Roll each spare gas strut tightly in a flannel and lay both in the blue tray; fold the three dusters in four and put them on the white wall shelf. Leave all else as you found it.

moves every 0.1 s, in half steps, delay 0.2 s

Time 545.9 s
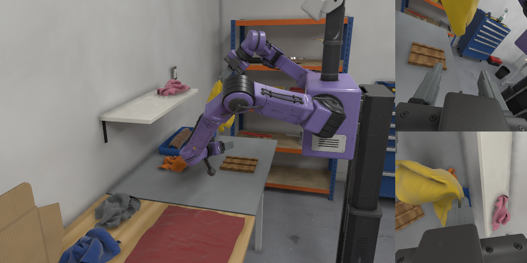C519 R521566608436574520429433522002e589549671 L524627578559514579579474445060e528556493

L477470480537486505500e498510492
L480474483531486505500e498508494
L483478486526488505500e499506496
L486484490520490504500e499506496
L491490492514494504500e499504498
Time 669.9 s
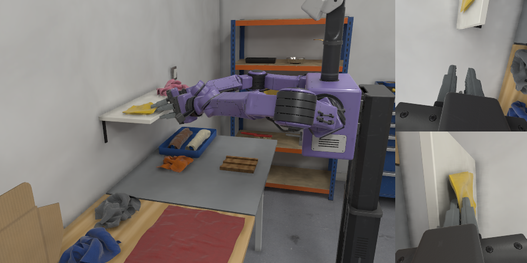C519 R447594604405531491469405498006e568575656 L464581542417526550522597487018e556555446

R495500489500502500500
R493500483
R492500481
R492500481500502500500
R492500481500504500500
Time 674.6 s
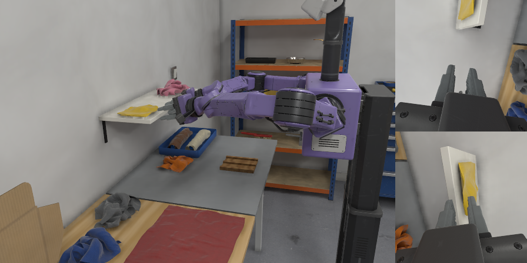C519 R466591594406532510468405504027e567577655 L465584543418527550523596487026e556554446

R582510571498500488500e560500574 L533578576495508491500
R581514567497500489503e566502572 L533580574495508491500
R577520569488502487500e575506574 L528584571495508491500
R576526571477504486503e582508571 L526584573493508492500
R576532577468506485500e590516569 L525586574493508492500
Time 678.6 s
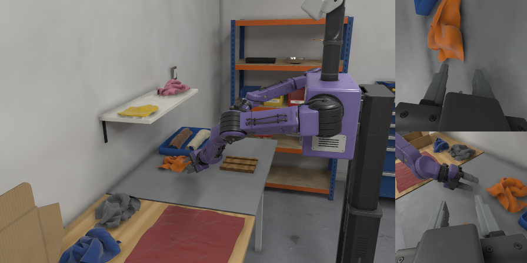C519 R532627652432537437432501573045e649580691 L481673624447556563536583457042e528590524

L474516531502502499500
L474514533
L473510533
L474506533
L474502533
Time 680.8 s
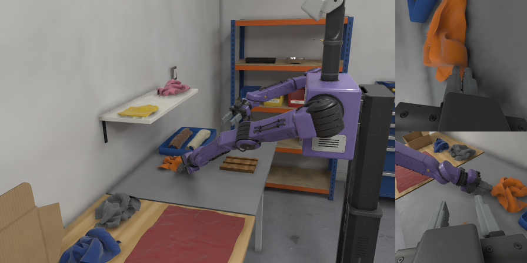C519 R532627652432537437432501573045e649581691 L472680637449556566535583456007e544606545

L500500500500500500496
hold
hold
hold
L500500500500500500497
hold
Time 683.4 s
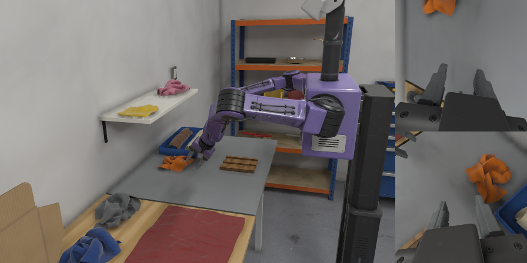C519 R508639654444574462436491576045e619582692 L490656595458583537581553473045e525565504

R459526496518510497500 L517470438512510469500
R463526495515510500500 L515472445518518471500
R467526493515510502500 L512470448521522473500
R467528493513512502500 L512472448521522473500
R469526495515512502500e461508482 L510470451521522473500
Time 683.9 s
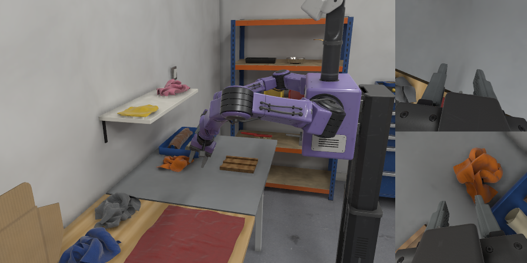C519 R498645653446581477440483578045e606581688 L494648581476589539591534478045e527562487

R467526495515512500500 L510472451521522473500
R469526495515510500500 L510470451521522473500
R469526493513510500500 L512470450522522475500
R469526495513510502500 L510470451523522474500
R469524495513512502500 L511470455523524474500
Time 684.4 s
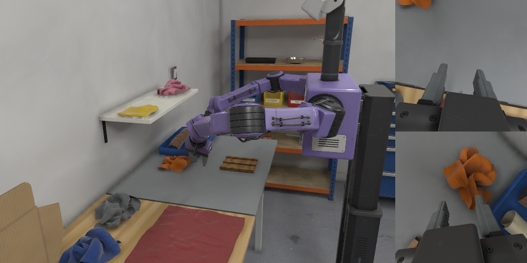C519 R491650652445583490447474581045e597583684 L497642570500584554592520467045e532570469

R474524495513510502500 L512470463523524472500
R476522497509508502500 L513472473523526472500
R480522498506506500500 L512474484523526472500
R482522497504504501500 L512474492525526473500
R482520497 L512476498525526473500
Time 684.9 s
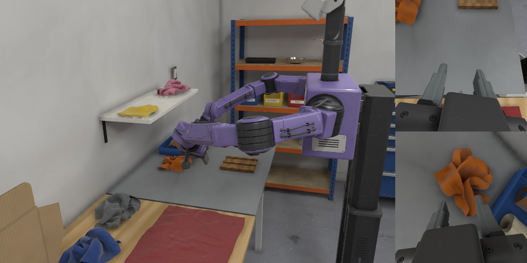C519 R484656651444583501453466582045e590584680 L499636561526572565588509454045e535576462

R484520496502502501500 L512476498525524473500
R484518496502504501500 L512476498525526473500
R485520498504504501500 L511474497525526473500
R485518498504504501500e483516484 L511474497525526473500
R484520496 L511476495523526474500
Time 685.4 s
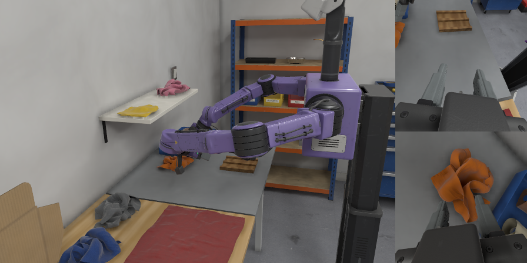C519 R481660650443582505455464582045e585586676 L501631560550552569580503440045e533581466

R487516498502502501500 L509480495520520477500
hold
hold
L502498499501502498500
hold
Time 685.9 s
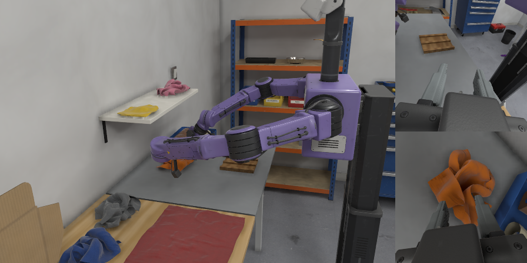C519 R478664650443582508457462582045e582588673 L503627559568532566569501428045e530586473

hold
hold
R489516499
R479530498500500500497
R472544498
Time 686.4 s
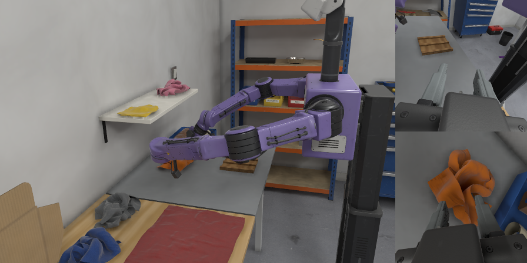C519 R478664650443582508457462582045e582588673 L503626559569530565568500427045e529587474

R470546499
R473544500
R477542499
R479540500
R480538498
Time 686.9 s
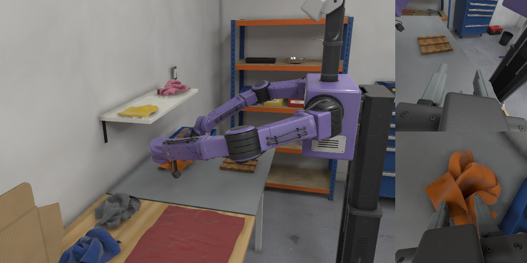C519 R472672650443582508457462582042e577593667 L503626559569530565568500427045e529587474

R487528500
hold
hold
R500502500501500502494
R500502500
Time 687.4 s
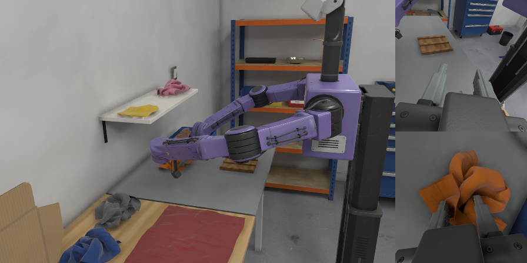C519 R469679649443582508457462582042e574597662 L503626559569530565568500427045e529587474

R500502500500500500494
hold
R500500500500500500494
Re502508499
R500500500500500500494
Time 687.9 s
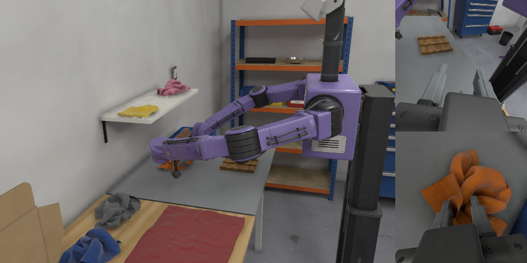C519 R469679649443582508457462582032e574597662 L503626559569530565568500427045e529587474

hold
hold
hold
R500500500500500500494
hold
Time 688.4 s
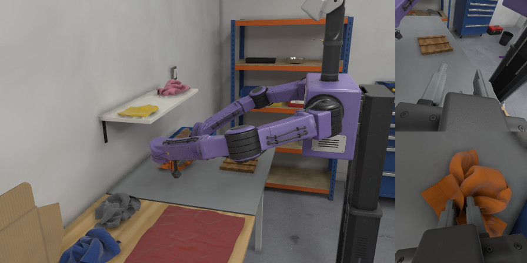C519 R469679649443582508457462582020e574598661 L503626559569530565568500427045e529586474

hold
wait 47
R500500500500500500495
hold
R500500500500500500497
hold
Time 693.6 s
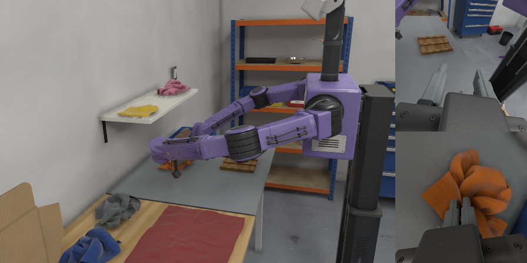C519 R469679649443582508457462582008e574598661 L503626559569530565568500427045e529586474

R500500500500500500506
hold
hold
hold
R502500499500500500497
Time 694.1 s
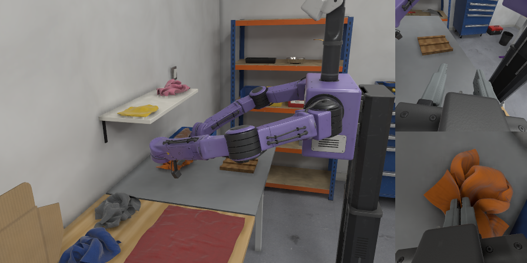C519 R469679649443582508457462582006e574598661 L503626559569530565568500427045e529586474

hold
hold
hold
R500498500500500500497
hold
hold
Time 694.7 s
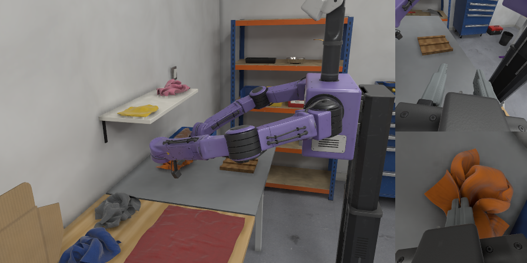C519 R469679649443582508457462582002e574598661 L503626559569530565568500427045e529586474

R500500500500500500504
hold
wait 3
R506482498 L500496500500498500500
R511462495 L500492500498494501500
R514446492 L502490499499492502500
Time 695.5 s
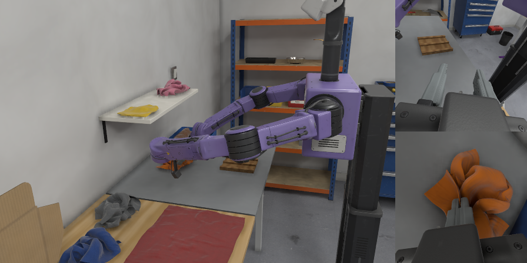C519 R469679649443582508457462582002e574598661 L503626559569530565568500427045e529586474

R515442489 L502490499499492502500
R517440487 L502488499499492502500
R521438485e517470528 L501488502498492501500
R525432480501494498500e519468530 L503486503498492501500
R530428476503490495500e524466530 L505484503498492501500
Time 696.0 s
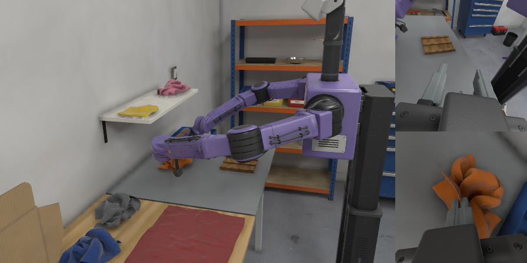C519 R472669648443582508457462582002e577591667 L503625559566532568572500430045e531585471

R537424470503484495500 L509480503499492502500
R541420464503484495500 L509478503499492502500e512496478
R543418462502482493500 L509476503499490502500
R543418462502482493500 L509478503498490501500
R545418463502482493500 L510476505498490501500
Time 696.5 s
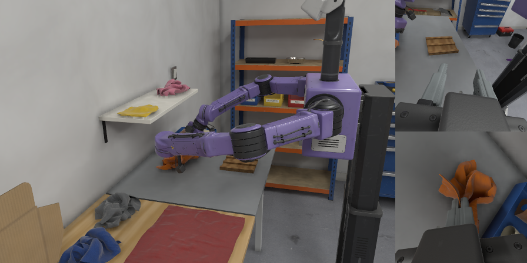C519 R478654642444583505451462578002e582584673 L505621560561533572576500435045e533583467

R547418461502482493500e525466520 L510476505496492501500
R550416460502480491500 L511474507497492503500
R554414457501476489500 L511474507497492503500
R557412453499474490500 L511472507499492502500
R560412450499474490500 L511472507498492501500
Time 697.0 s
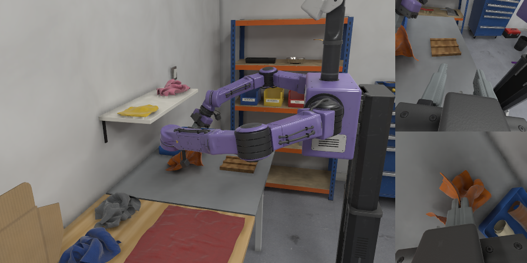C519 R488637634448585500439463570002e587575678 L507616561556536575580500440045e535581462

R562412448499474490500e521464508 L511470507498490501500
R562410450499474490500e521464506 L511470507498490501500
R562414450498472488500e518468505 L511472509499490502500
R561418452499474490500e515468502 L509472508499492502500
R557428453497478490500 L507476508498492501500
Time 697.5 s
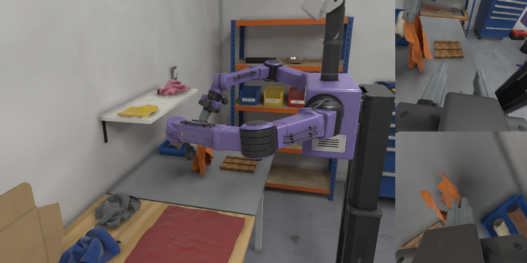C519 R500618624454588491425467558002e592567680 L509610562551537578584500446045e538579459

R552436457496482493500 L504478507498494501500
R546444459496484495500 L504482507498494501500
R545450461497486497500 L504484507498494501500
R543454462497486497500 L504484507498494501500
R543456464497486497500 L504484507498494501500
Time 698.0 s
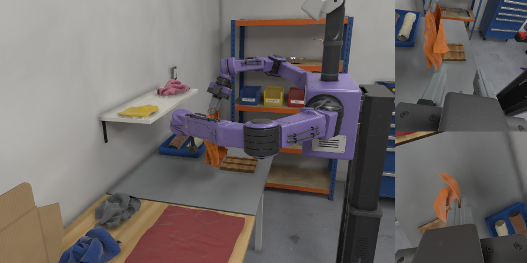C519 R512603615461590483416473546002e595560681 L510605564546539580587500450045e539577457

R543456464497486497500 L502486506498494501500
R542458466497486497500e506488500 L502486506
R530470476 L501490504500496500500
R515484487
hold
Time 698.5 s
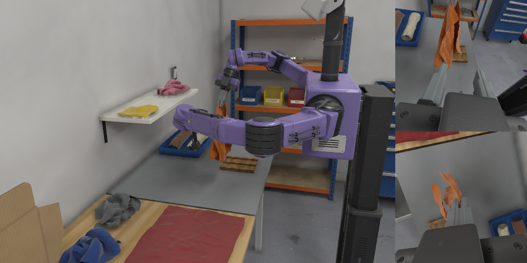C519 R521593607465591477411475538002e597556680 L511602565542540581589500454045e540575456

hold
hold
hold
hold
hold
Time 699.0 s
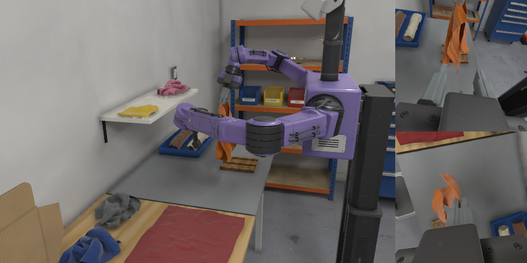C519 R523591606466591476410476536002e597556680 L511601566541540582589500455045e540575455

hold
hold
hold
hold
hold
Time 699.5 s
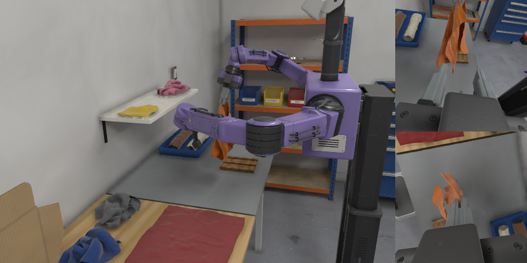C519 R523591606466591476410476537002e597556680 L511601566541540582589500455045e540575455

hold
hold
hold
hold
hold
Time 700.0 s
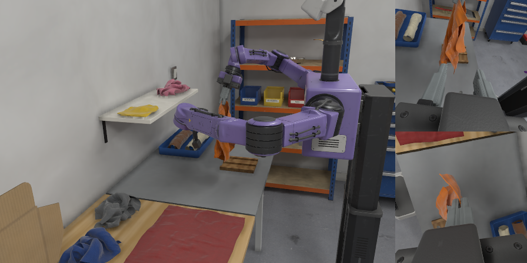C519 R523591606466591476410476537002e597556680 L511601566541540582589500455045e540575455

hold
hold
hold
hold
hold
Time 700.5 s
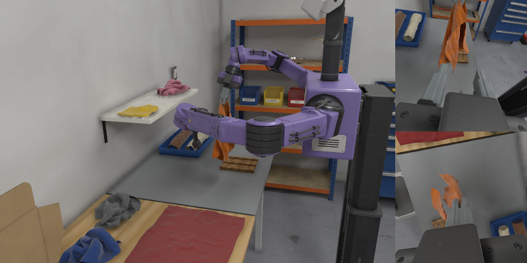C519 R523591606466591476410476537002e597556680 L511601566541540582589500455045e540575455

hold
hold
hold
hold
hold
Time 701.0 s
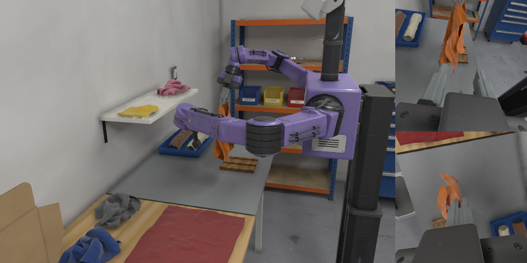C519 R523591606466591476410476537002e597556680 L511601566541540582589500455045e540575455

hold
hold
hold
hold
hold
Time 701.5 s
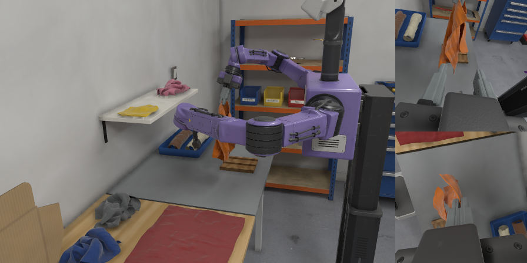C519 R523591606466591476410476537002e597556680 L511601566541540582589500455045e540575455

hold
hold
hold
hold
hold
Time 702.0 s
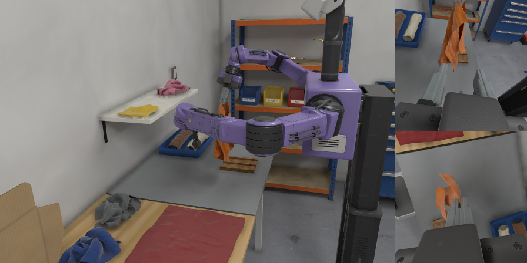C519 R523591606466591476410476537002e597556680 L511601566541540582589500455045e540575455

hold
hold
hold
hold
hold
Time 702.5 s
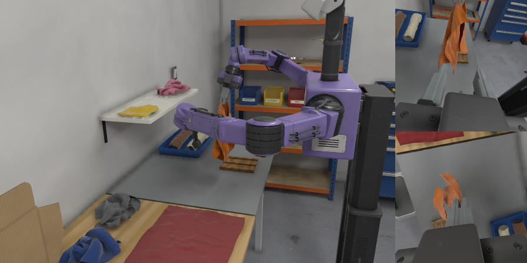C519 R523591606466591476410476537002e597556680 L511601566541540582589500455045e540575455

hold
hold
hold
hold
hold
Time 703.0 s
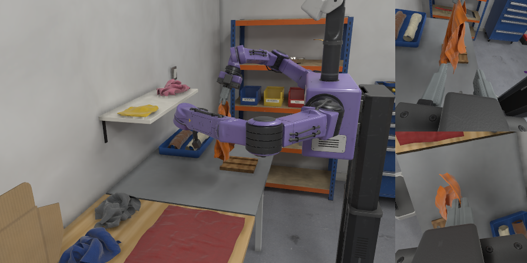C519 R523591606466591476410476537002e597556680 L511601566541540582589500455045e540575455

hold
hold
hold
hold
hold
